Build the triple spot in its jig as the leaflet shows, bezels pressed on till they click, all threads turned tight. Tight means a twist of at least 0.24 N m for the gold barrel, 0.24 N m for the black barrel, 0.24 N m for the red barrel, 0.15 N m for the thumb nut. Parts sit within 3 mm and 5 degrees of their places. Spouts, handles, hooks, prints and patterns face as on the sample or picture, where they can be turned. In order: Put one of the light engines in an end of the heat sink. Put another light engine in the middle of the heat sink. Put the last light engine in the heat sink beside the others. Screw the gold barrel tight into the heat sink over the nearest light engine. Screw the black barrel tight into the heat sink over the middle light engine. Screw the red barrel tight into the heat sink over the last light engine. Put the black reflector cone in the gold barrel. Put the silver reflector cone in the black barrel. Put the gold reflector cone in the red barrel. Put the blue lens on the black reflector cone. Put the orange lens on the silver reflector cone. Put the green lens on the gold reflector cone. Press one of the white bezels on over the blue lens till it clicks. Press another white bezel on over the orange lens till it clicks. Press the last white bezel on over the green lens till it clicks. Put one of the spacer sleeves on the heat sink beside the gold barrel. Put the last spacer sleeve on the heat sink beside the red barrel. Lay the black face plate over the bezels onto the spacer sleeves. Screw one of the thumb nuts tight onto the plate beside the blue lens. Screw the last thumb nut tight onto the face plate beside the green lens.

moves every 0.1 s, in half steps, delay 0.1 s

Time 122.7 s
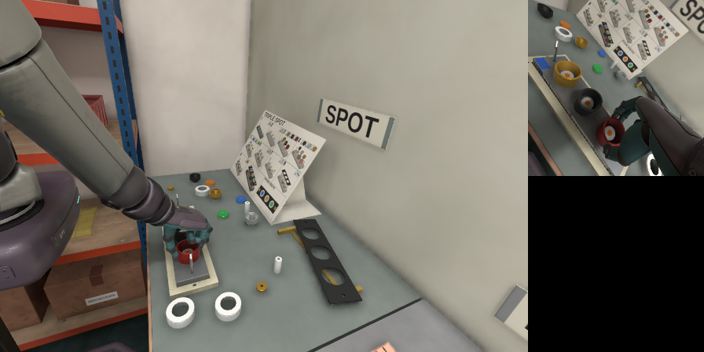C525 R461605361500600500575500566045t514516624i524576625m507577625r490540562l479539556e441480293

R501500498500576500500t505529493i498486497r500500497l500500498
R501500498498578499500t508530493r500501497l500500498e554514561
R501500498498576499500
R499500497500494500500t512529493m498484495r499501498l500501498
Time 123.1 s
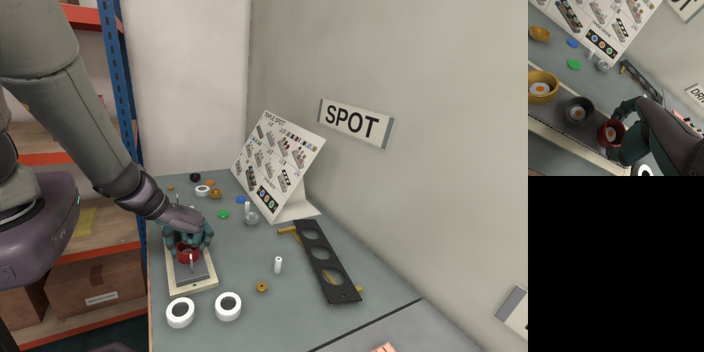C525 R461605362500600501596500529044t507517624i525574625m507577625r491541558l479539553e449482302

R499498497t517529493
Rt520530493r499501499
R498498499500492500500
Rt513530493i497486497m500485496r500502499l500501499
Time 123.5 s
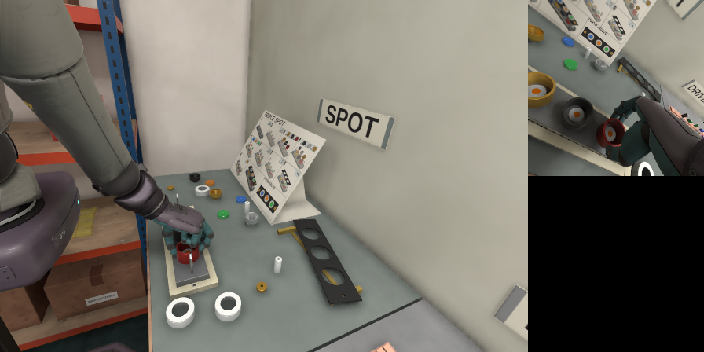C525 R461605362500600501593500537045t511516624i525575625m506576625r490541557l479540552e446480299

Rt511526495i497488498m500487497r500501499
Rt505511499i499495499m500495499
R498500499t500499500i500501500m500501500r500499501l500499501
R498500499t500498500i500503500m500503500r500499501
Rt501496500i500505500m500505500
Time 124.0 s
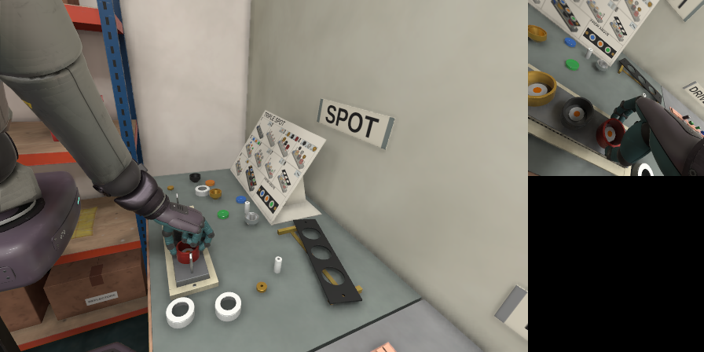C525 R461605362500600501593500537048t510514624i525576625m506578625r490542557l478541552e446480299

Rt502492500i499509500m500509500r500499502l501500502
Rt503494500i499506500m500505500r500499506
Rt503498500l501499505
Rt502501500r500500503l500499503
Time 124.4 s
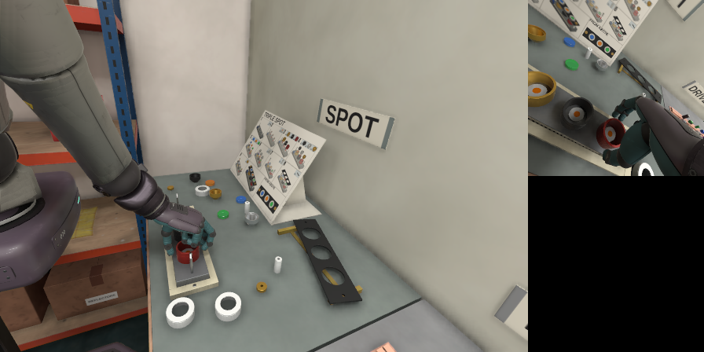C525 R461605362500600501593500537063t513507624i524584625m506585625r490540561l479540554e446481299

R498494499r500500502
R498490499t501501500r500500502l500500502
R498480510500498500500r500500502
R496470526500494500500r500500502
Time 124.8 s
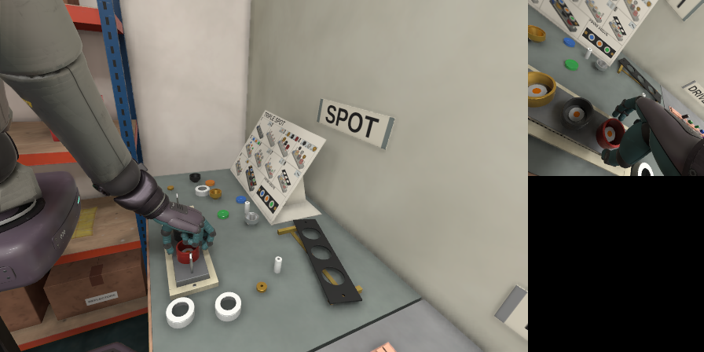C525 R461604362500600501593500536061t515508624i524584625m506585625r490540564l478539558e445479300

R492462559501486498500l501500502e480462548
R488460587501480498500t500504500i500496500m500497500r500500501e488464566
R485464612501476498500t500506500i500497500l500500501e502474580
R483470622500476500500t500502500i500497500e507480588
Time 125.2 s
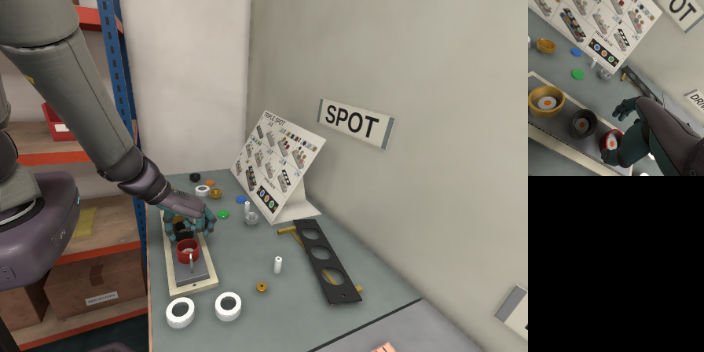C525 R460598372500600501590499544057t515511624i524582625m506583625r490540566l479539560e442472310

R482474626500478500500t500508499i499495500m500496499r500500499l500500499e515490589
R479480627500480500500t500501500i500499500m500499500r500500501l501500500e520498587
R479484627503480499500t500499500i500501500r500500501e525508587
R477488626503482499500e527518585
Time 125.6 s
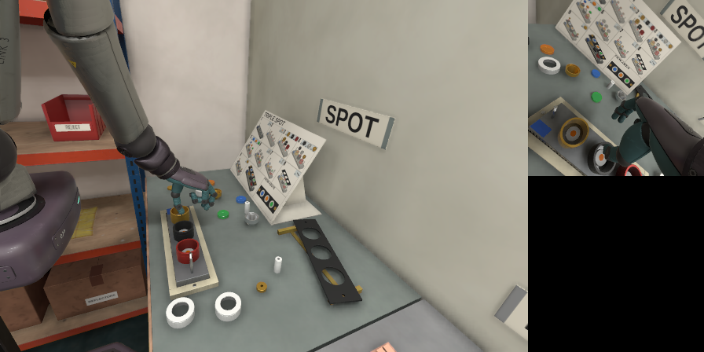C525 R457594394500600500583500555050t515515624i524579625m506580625r490540566l479539559e445472326

R475492626503486499500e529524586
R474498625500488500500e530532589
R471502626500488500500e531538593
R470508623500490500500e528544594
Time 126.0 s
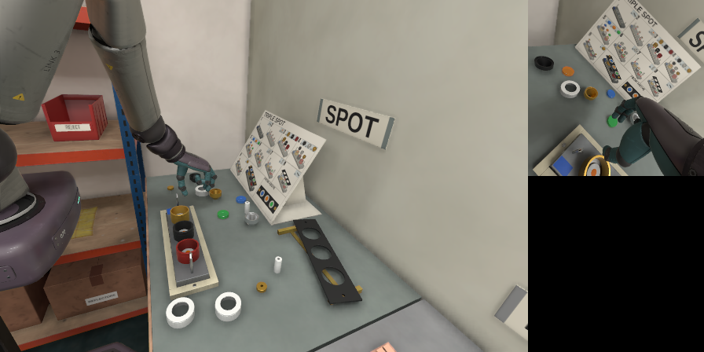C525 R454593413501600501579499562053t515513624i524580625m506581625r490540567l479539560e449475337

R468512623503490499500e523548597
R468516623503490499500e519552597
R466518622501490498500e512556597
R466520622501490498500
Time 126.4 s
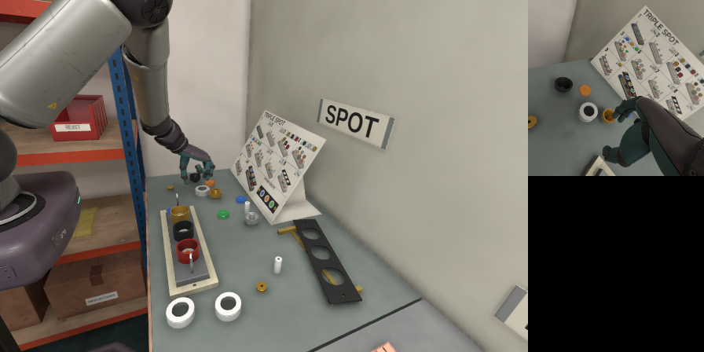C525 R448595437501600501574499567053t515513624i524580625m506581625r490540567l479539560e454485358

R465524619501490498500
R466526618503490499500
R466526611503490499500
R470522602503492499500
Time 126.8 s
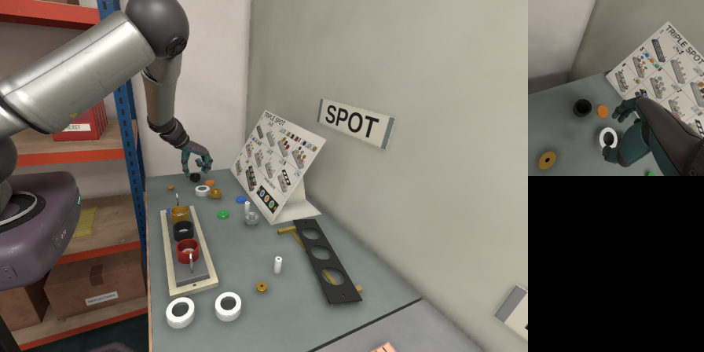C525 R442600458501600501570498571053t515513624i524581625m506581625r490540567l479539560e452495374

R476516581503494499500e488546560
R482512559501496498500e492538544
R490506532e497524525
R494502515502498501500e498512512
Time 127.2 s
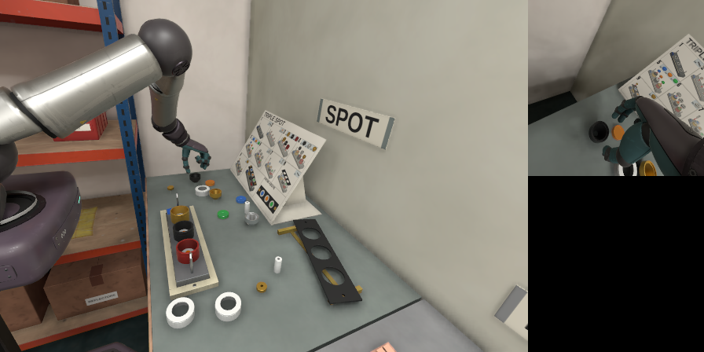C525 R438603472502600501567498574053t515513624i524581625m506581625r490540567l479539560e450502383

hold
hold
R499498497500500500500
hold
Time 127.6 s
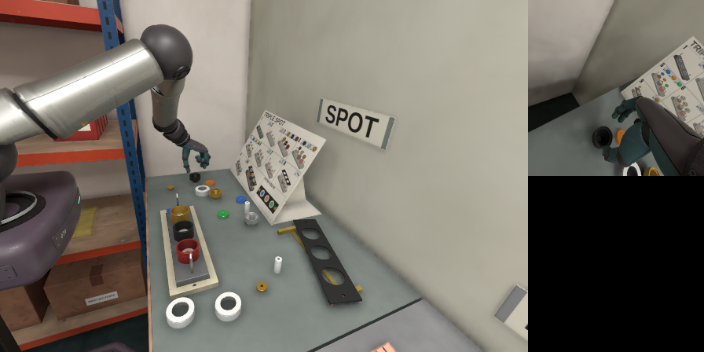C525 R438603474501600502567498574053t515513624i524581625m506581625r490540567l479539560e450502383

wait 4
R500498496
hold
hold
hold
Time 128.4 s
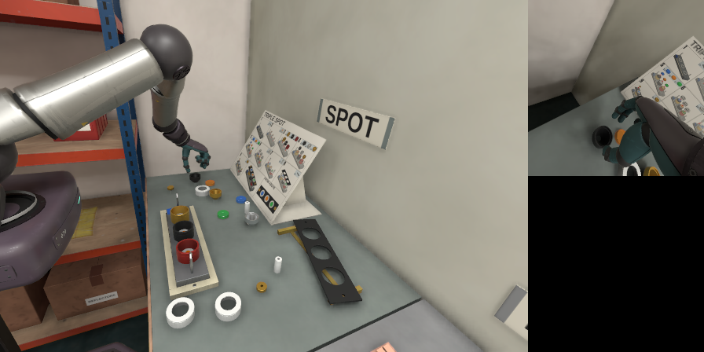C525 R438603473501600502567498574053t515513624i524581625m506581625r490540567l479539560e450502383

R495512496500498500500
R491526495
R490538492
R493538495t500505500i500495500m500495500
R497528497
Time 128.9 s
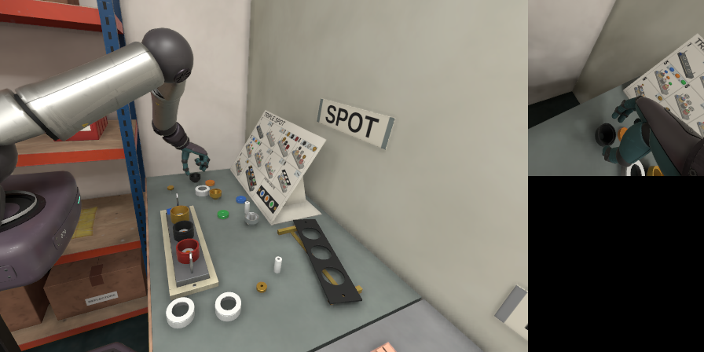C525 R437608473501600501566498575052t515513624i524580625m506581625r490540567l479539560e451505385

R499518497t500505500i500495500m500495500
Rt500504500i500496500m500495500
Rt500503500i500496500m500495500
Rt500499500i500499500m500495500
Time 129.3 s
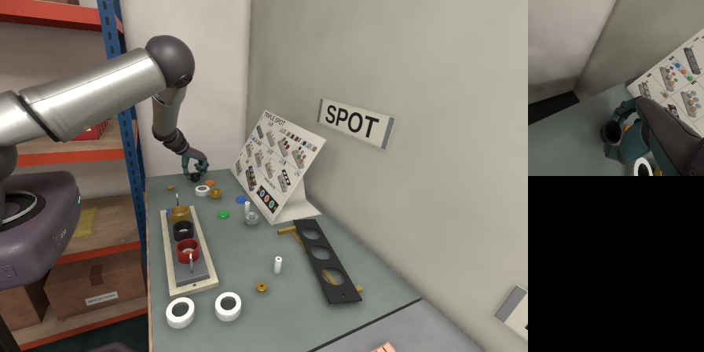C525 R437611473501600502566498575040t515519624i524574625m506574625r490540567l479539560e451506386

Rt500501500m500499500
Rt501508499i500498500m500498499r500500498l500500499
R500496496t501515497i499495499m500496498r500500497l500500497
R501482487t501512498r500500497
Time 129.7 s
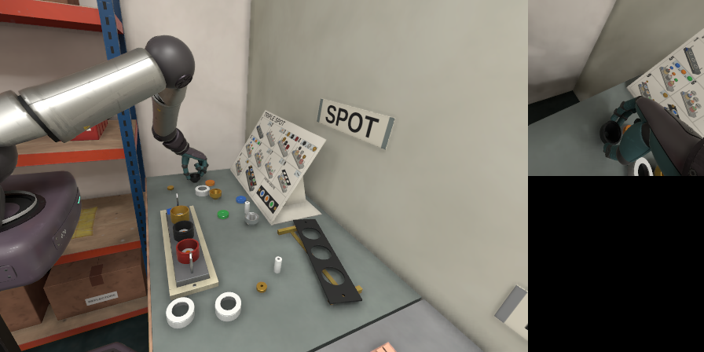C525 R437611473501600502566498575039t515520624i524574625m506572625r490540565l479539559e451506386

R504466474t500512498i499493499m500494498r500500497l501500497
R513450445r500500497
R519446417i500492499r500500497l500500498e516440429
R528450393t501512498m500494499r500500497l500500498e521436412
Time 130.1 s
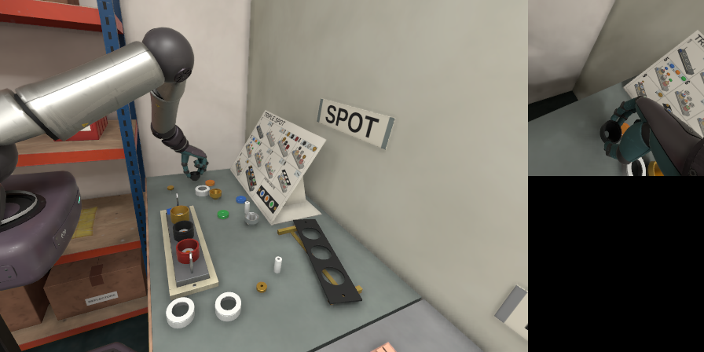C525 R438606468501600502566498575037t515521624i524573625m506572625r490540562l479539556e452499379

R532456384t501513498l500500498e518436404
R535462381t501514498m500494499r500501497l500501498e511436399
R535466381500498500500l500501498e503438396
R536470379t501514497e498442394
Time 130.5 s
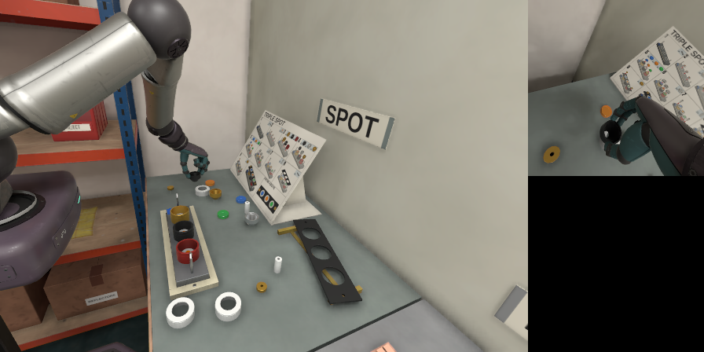C525 R444598448502600502566497575037t515521624i524573625m506572625r490541558l479540553e454488361

R535474376m500493498r499501499l500501499e489444393
R531476375e481446392
R523478374e472448393
R513482372r500501499l500501499e465452395
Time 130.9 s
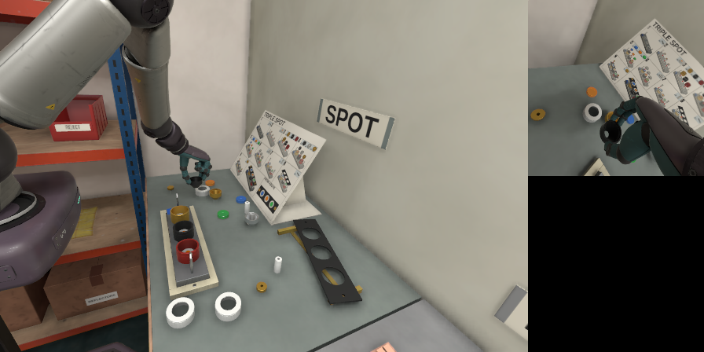C525 R450594428502600502566497575037t515521624i524573625m506572625r490541557l478541552e452478343

R499486373500498500500e462458398
R485492383498494499500e462466408
R474496396e467476419
R470500422499494502500e478486440
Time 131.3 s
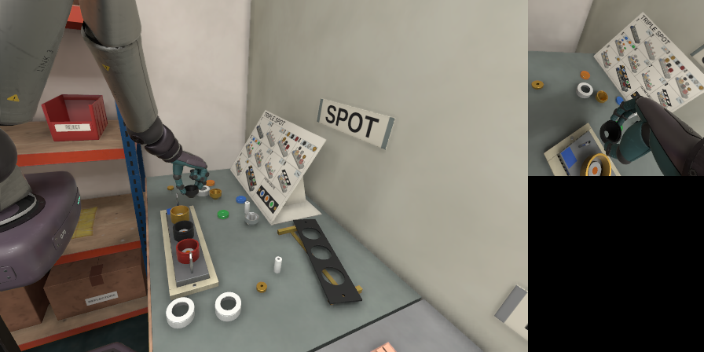C525 R450592407502600502564497577037t515521624i524573625m506572625r490542556l478542551e446472326

R471502446499494502500
R481502471
hold
hold
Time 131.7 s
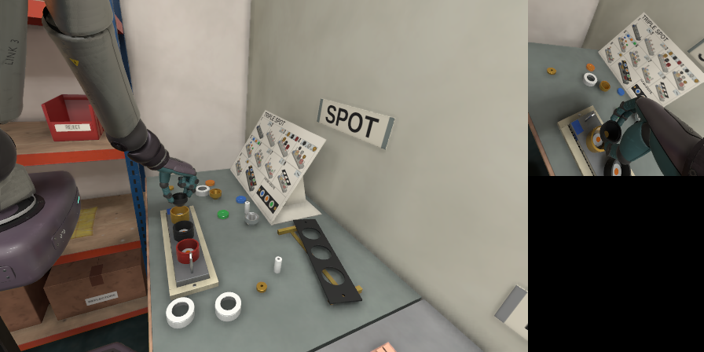C525 R445592398501600502562498578037t515521624i524573625m506572625r490542556l478542551e444471321

hold
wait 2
Rt502514497i498492498r500501500
hold
hold
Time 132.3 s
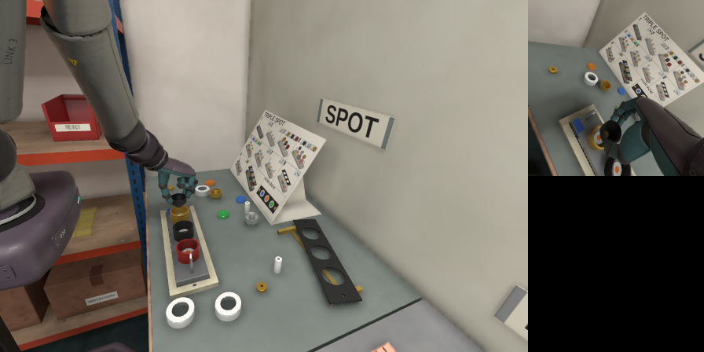C525 R445592398501600502562498579037t515520624i523573625m506572625r490543556l478542551e444471321

R501512498
R501526496
R501538498
R501538498
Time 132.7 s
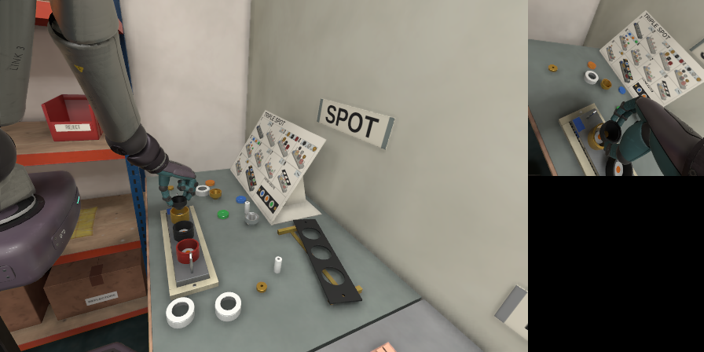C525 R446596398501600502562498579037t516520624i523573625m506572625r490543556l478542551e449475322

R498532499
R498524499
R498514499501500498500
hold
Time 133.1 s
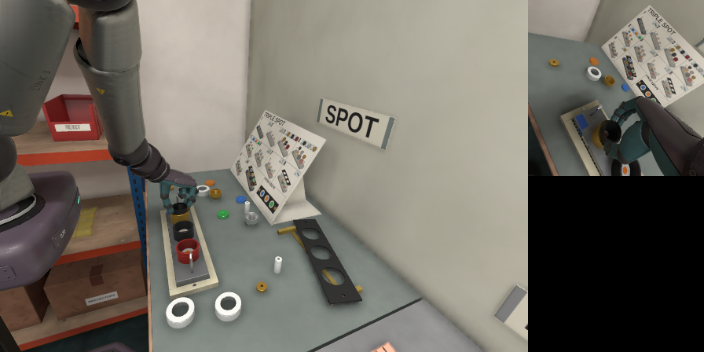C525 R446600398501600502562498578037t516520624i523573625m506571625r490543556l478542551e455481323

hold
hold
R499498497t500511498i500495499m500496499
R499496497t500504500i500498500m500499500
R499492497t500499500i500501500m500501500
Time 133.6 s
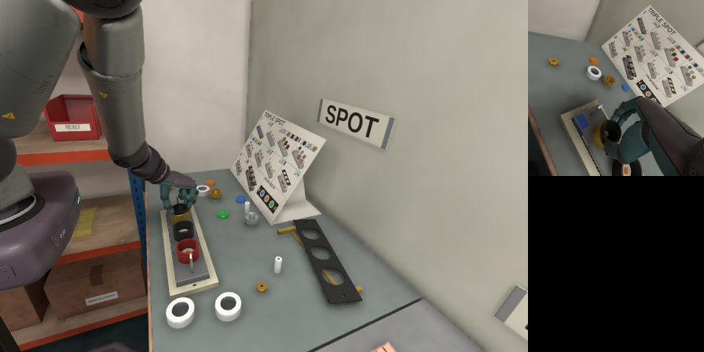C525 R446601398502600502562498578037t516520624i524573625m506572625r490543556l478542551e456482323

R501488498t500497500i500503500m500503500
R506484500t500495500i500505500m500505500
R519480501500502500500t500494500i500507500m500507500r500498503l500498504e477478487
R547482505500504500500t500496500i500504500r500497504l500499503
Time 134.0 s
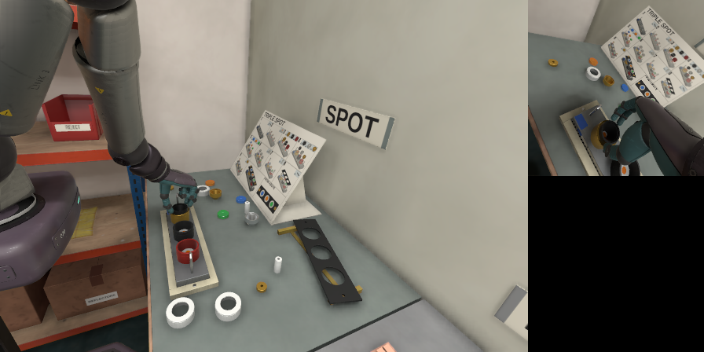C525 R447599398502600502562498578046t515516624i524577625m506576626r490543556l478542551e453479322

R574490509500508500500i500502500r500498506l501498505
R600500513500510500500l501500503
R611506517502510501500l500500503e512512502
R617510519502512501500r500500502l500500502e518518509
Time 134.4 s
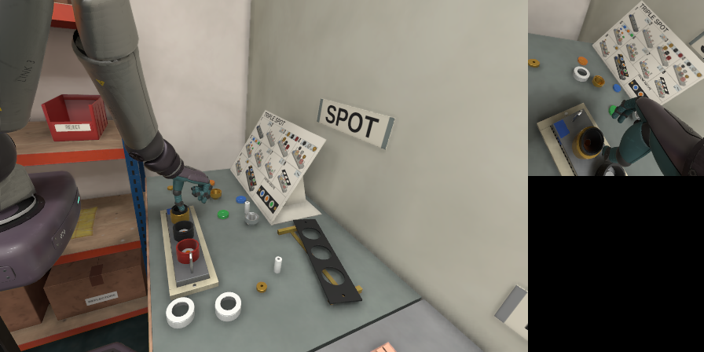C525 R459598400502600501565498576053t515513624i524580625m506580626r490540563l479540556e452478322

R619512520501514498500r500500502e523520517
R618514522501516498500r500500502l500500501e523520530
R615514523501516498500r500500502l500500501e525522535
R605516521500516500500e524522537
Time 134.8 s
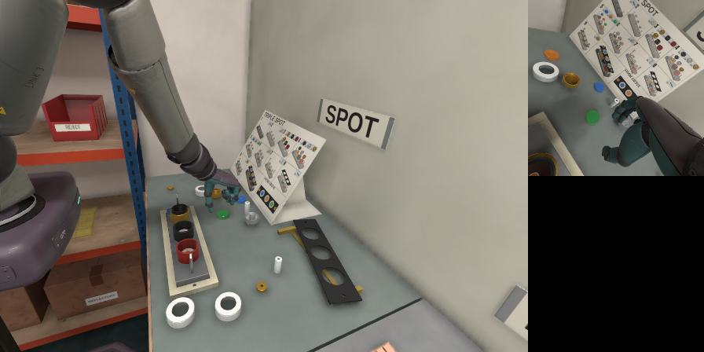C525 R480600403502600502571498570053t515513624i524580625m506580626r490540565l478540558e455481326

R594514519500516500500
R572512515501512498500l501499501
R551508511501510498500
R528504506
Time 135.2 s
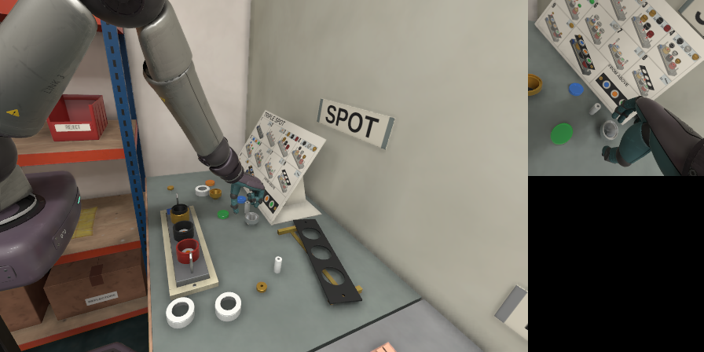C525 R495603407502600502577498564053t515513624i524580625m506580626r490540566l479539559e459484331

hold
hold
hold
hold
hold
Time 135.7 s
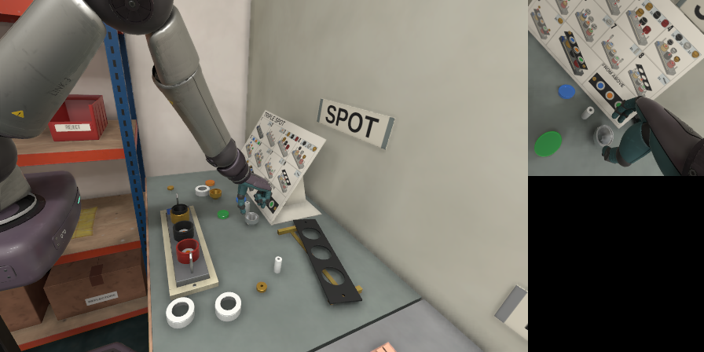C525 R498603407502600502578497562053t515513624i524580625m506580626r490540566l479539560e459485332

hold
R499514497
R499528497
R499542497
R498540499t500505500i500495500m500495500
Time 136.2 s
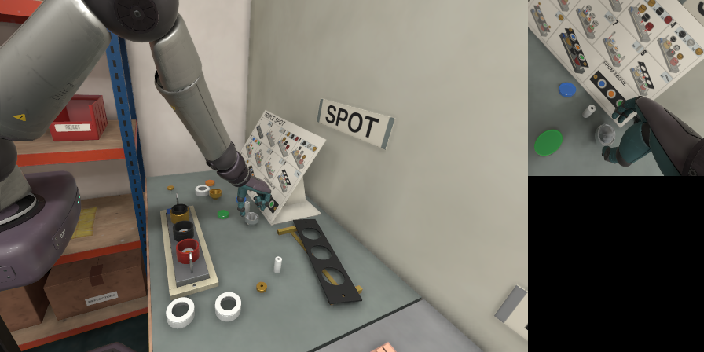C525 R498607407502600502578497562053t515513624i524580625m506580626r490540566l479539560e462488332

R498530499
R499518497t499505500i500495500m500495500
Rt499504500i500495500m500495500
Rt500504500i500495500m500495500
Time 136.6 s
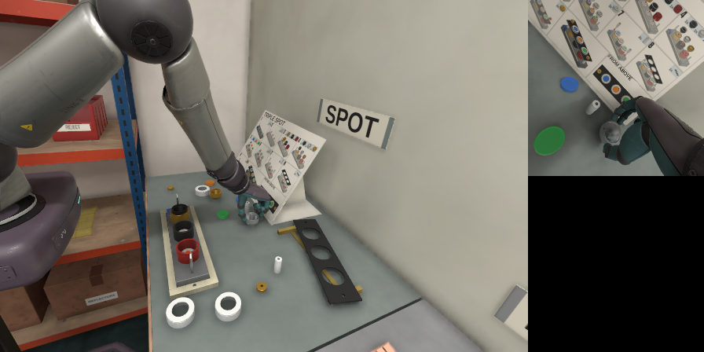C525 R498611407502600502578497562041t515518625i524574625m506574626r490540566l479539560e465493331

Rt500499500i500495500m500498500
Rt500503499i500499500
Rt501510498i499498499m500497498r500500498l500500498
R496496499t501516497i499496499m500494498r500500497
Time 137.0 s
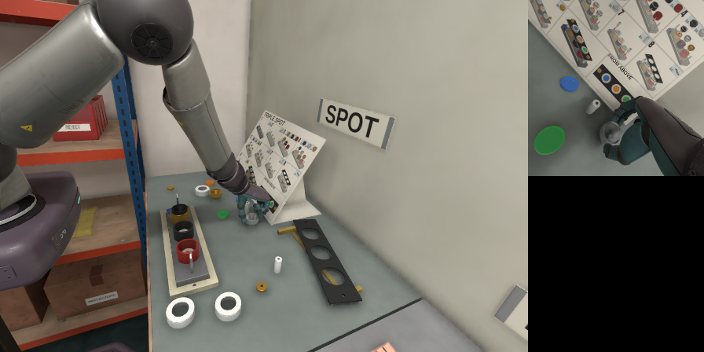C525 R498611407502600502578497562039t515519624i524572625m506573625r490540566l479539559e465493331

R490484494i499494499m500493498r500500497l501500497
R477468487500502500500t501514498i499493499m500492498r500500497
R453454471500504500500r500500497l501501497e467454474
R430446458r500500497e457446462
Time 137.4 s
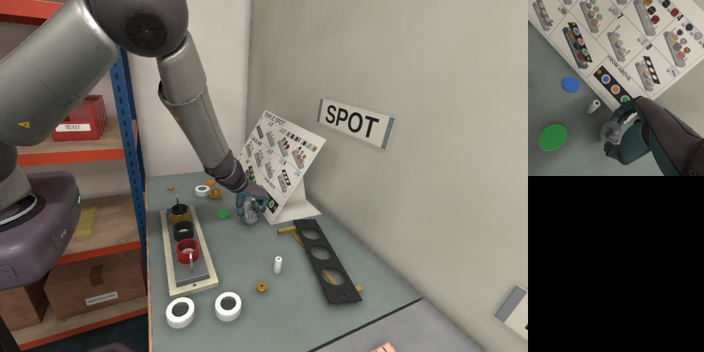C525 R495607405502600502579497562038t515520624i523572625m506572625r490540562l479539556e462488329

R412442449500504500500r500500497l500500498e447440454
R406444445r500501497l500500498
R403448441500502500500
R401452441
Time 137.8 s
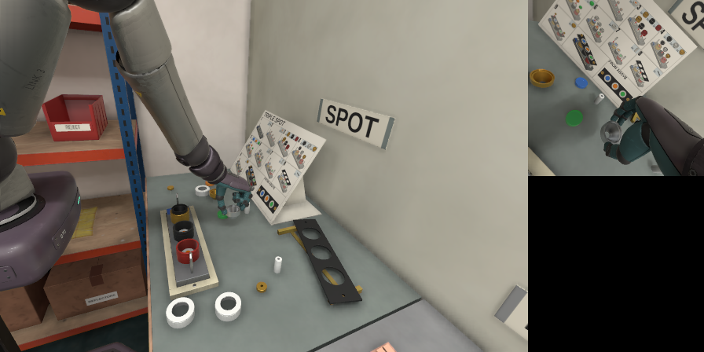C525 R480598396503600502580497560037t515520624i523572625m506572625r490541558l479540553e452478321

R400460438t500514497r499501498l500501499e426444459
R400470436e428454458
R406484438499496502500e444470457
R416494444r500502499l500501499
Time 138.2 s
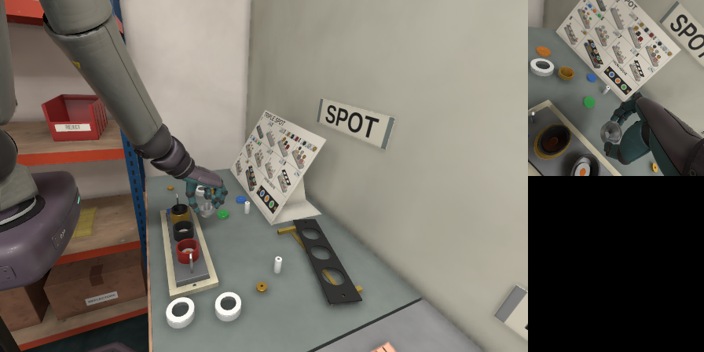C525 R463592386503600502580497560037t515520624i523572625m506572625r490541557l478541552e440470314

R434500455500496500500
R452504469500496500500
R473504481
hold
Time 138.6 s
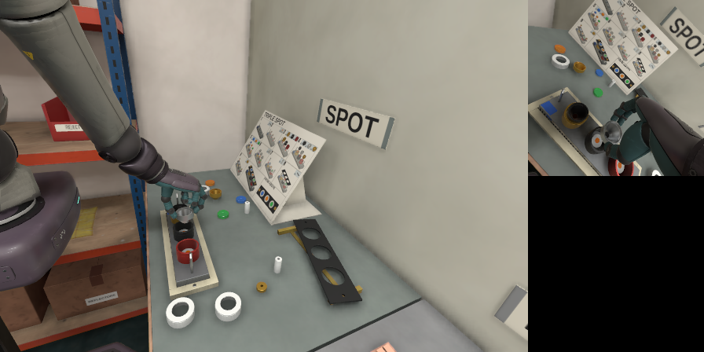C525 R454592380503600502578497562037t515520624i523572625m506572625r490543556l478542551e436469310

hold
hold
hold
R498498499
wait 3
